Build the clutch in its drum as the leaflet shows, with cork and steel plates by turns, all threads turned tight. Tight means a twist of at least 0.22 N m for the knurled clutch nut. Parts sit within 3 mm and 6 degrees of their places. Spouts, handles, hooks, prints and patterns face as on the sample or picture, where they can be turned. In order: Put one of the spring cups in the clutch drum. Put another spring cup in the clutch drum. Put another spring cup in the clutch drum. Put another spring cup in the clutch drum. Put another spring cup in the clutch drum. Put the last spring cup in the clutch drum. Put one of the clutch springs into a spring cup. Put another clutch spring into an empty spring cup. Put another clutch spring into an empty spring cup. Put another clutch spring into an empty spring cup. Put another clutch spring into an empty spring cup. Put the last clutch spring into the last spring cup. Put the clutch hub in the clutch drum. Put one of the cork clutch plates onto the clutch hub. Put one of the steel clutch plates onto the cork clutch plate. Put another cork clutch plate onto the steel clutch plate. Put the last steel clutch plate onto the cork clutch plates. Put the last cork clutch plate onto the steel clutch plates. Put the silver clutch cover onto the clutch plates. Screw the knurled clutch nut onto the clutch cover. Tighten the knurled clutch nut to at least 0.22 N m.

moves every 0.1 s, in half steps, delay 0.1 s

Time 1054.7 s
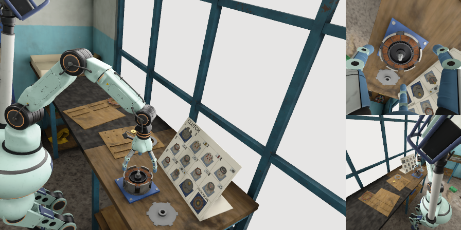C529 R492701492500600500581500558137t500424647i566538647m433538647e417598511

R502518606502502501500t500514503i481489504m519489504
R503522604t500504501i494496501m506496501
R504522602t500511502i485491502m516491502
R505522605501502498500t500493498i510506497m490506497
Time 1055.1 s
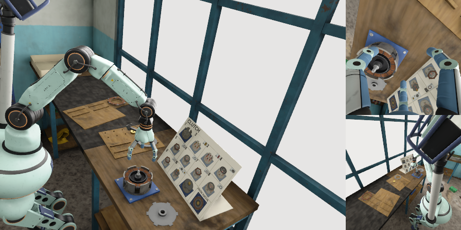C529 R492705512499600500582501558112t500433649i554531650m446531650e417599518

R503522604i511506497
R502524606m488507497
R503522604t500497499
R503522604500502500500
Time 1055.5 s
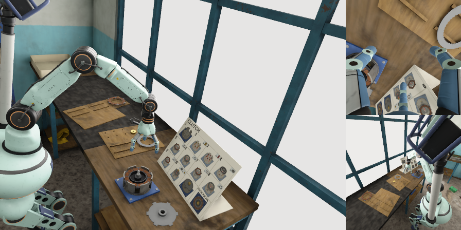C529 R493710539500600500582500557130t500427647i563536647m437537647e420603529

R504522602
R503524604
R504524602
R503524595
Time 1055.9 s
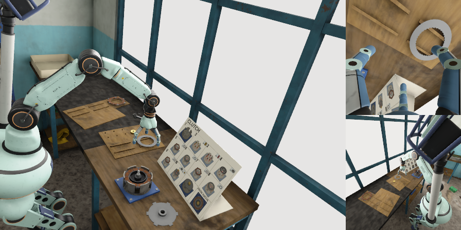C529 R494715562499600499583501556132t500426647i564537647m436537647e423611540

R503524583
R502528556
R501528528
R501516507
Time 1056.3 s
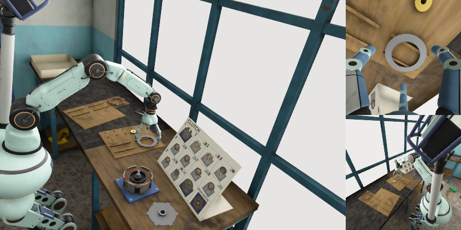C529 R495721577499600499583501556132t500426647i564537647m436537647e425617546

hold
R500500500
hold
R500500500500502500500
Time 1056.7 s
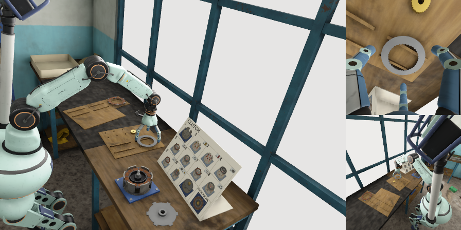C529 R495722578500600500583500556132t500426647i564537647m436537647e426618546

hold
hold
R500518500
R500536500500502500500
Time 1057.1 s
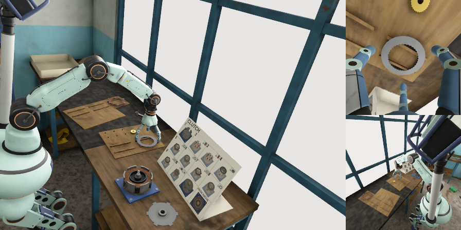C529 R495724577500600500583500555132t500426647i564537647m436537647e426618546

R500540500
R500532500
R500518500
hold
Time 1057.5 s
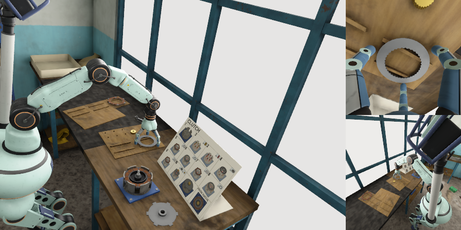C529 R495730577500600500584500554132t500426647i564537647m436537647e428621547

hold
Rt500507500i495497500m505497500
Ri498499501m502499501
Rt500505501i493496502m506496502
Rt500507501i489494502m511494502
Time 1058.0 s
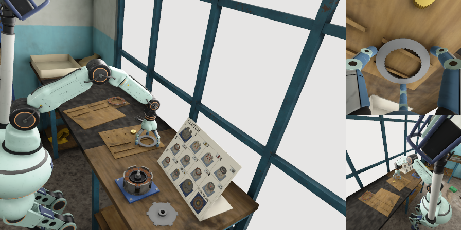C529 R495730577500600500584500554124t500432647i562536647m438536647e428621547

hold
Ri491495501m509495501
Rt500505500i491495501m509495501
hold
hold
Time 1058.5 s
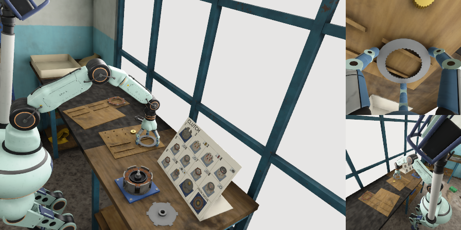C529 R495730577500600500584500554116t500435647i557533648m442533648e428621547

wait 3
R498500499
R500482496
R500462487
R500452454
R497456421
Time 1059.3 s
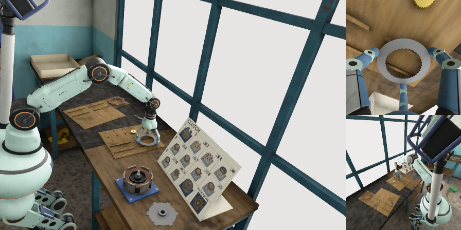C529 R495726576500600500584500554116t500434647i557533648m443533648e427619546

R498466403
R497474396500498500500
R496476393t500506501i492496501m507494501
R496476393
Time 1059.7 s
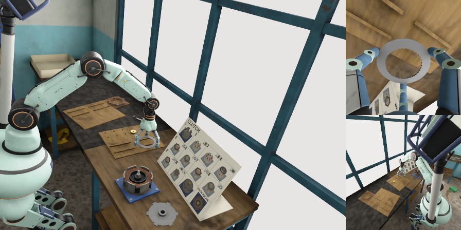C529 R494719556500600500584500555116t500434647i557533648m443533648e423609536

R496476393499498502500
R498476394
R498476394500498500500
R496478393
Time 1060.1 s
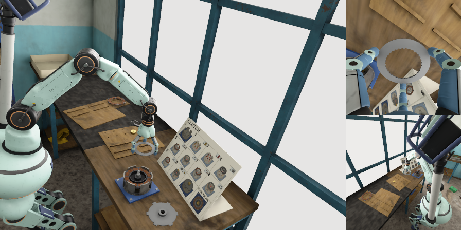C529 R493714533500600501583500556116t500434647i557533648m442532648e421604526

R496478393498498499500i493495501m509496501
R496478393
R498476394
R497480396499498502500
